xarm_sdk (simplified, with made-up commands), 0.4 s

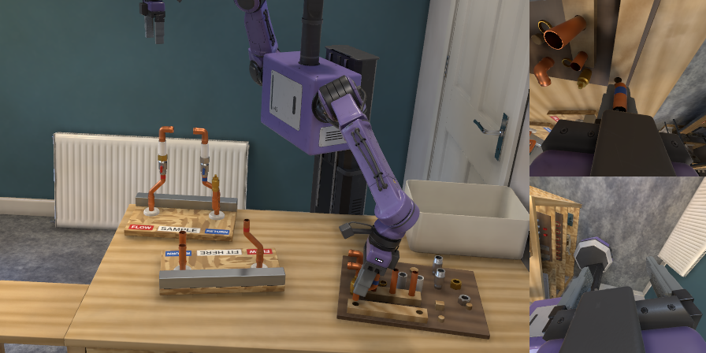R 421 -408 423, 0 0 -100, 0 -100 0, 94. L 315 715 75, 21 -16 -96, 60 80 0, 13. Base. Camera 1100 1671 878, -44 -80 -41, -89 46 4
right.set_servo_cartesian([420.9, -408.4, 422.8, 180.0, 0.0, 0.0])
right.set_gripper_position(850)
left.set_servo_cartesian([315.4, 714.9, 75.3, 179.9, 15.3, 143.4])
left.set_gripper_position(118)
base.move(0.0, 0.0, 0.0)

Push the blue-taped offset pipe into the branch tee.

right.set_servo_cartesian([420.7, -409.2, 422.5, 180.0, 0.0, 0.0])
left.set_servo_cartesian([371.4, 661.1, 157.2, 180.5, 14.5, 147.0])
left.set_gripper_position(2)
